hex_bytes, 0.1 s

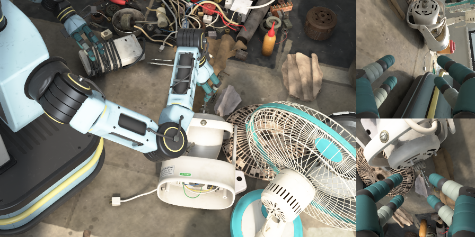R 127 1400 1038, 22 98 -3, -78 19 60, 36, tips 19 -26 131, 19 27 131, -19 26 131, -19 -27 131. L -210 1441 1212, 64 41 -65, 5 -86 -50, 59, tips 18 38 131, 19 -38 131, -19 -38 131, -19 38 131. Camera 1629, 3 83 55, 100 -4 0

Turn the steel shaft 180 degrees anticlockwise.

7C384A7F48617EB730ACC8008008008008008008008008008008008008047F57F880080080077B800800800800800800800800800800800800
